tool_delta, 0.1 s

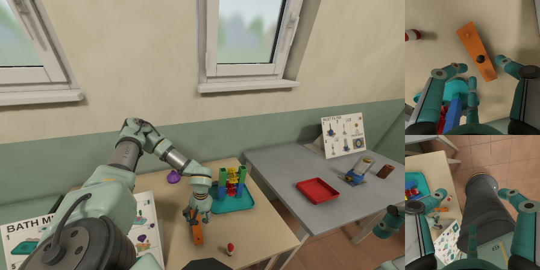R 304 277 69, 1 100 2, -38 2 -92, 104, tips 0 -60 147, 52 30 146, -52 30 147. L -8 603 336, 0 100 0, -98 0 -21, 46, tips 0 55 147, 17 -10 147, -16 -9 147. Base. Head 41 30. Camera 686, 0 50 87, 100 0 0

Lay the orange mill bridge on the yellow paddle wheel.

R500500500t500499500i500500500m500500500 L500501511500500504501t500500500i500500500m500500500 B500500500
